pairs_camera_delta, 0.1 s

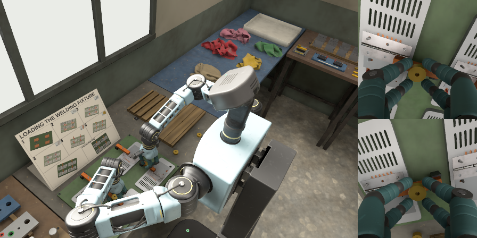R -147 212 1332, -10 70 71, -65 -58 49, 13, tips 18 -14 131, 19 14 131, -19 15 131, -19 -15 131. L -277 333 1192, -11 70 71, -95 -29 14, 13, tips 19 14 131, 19 -14 131, -19 -15 131, -19 14 131. Base. Camera 1139, 10 -70 -70

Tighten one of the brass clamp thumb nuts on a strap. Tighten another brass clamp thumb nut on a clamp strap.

R: position x=+0 y=+1 z=+1 rotation rx=+4.2 ry=-28.5 rz=-28.5 grip=-1 thumb thumb_x=+0 thumb_y=+0 thumb_z=+0 index index_x=+0 index_y=+1 index_z=+0 middle middle_x=+0 middle_y=+0 middle_z=+0 ring ring_x=+0 ring_y=+0 ring_z=+0 | L: position x=+0 y=+1 z=+1 rotation rx=+4.2 ry=-28.5 rz=-28.5 grip=-1 thumb thumb_x=+0 thumb_y=+0 thumb_z=+0 index index_x=+0 index_y=+0 index_z=+0 middle middle_x=+0 middle_y=+0 middle_z=+0 ring ring_x=+0 ring_y=+0 ring_z=+0 | base forward=+0 left=+0 turn_left=+0.0
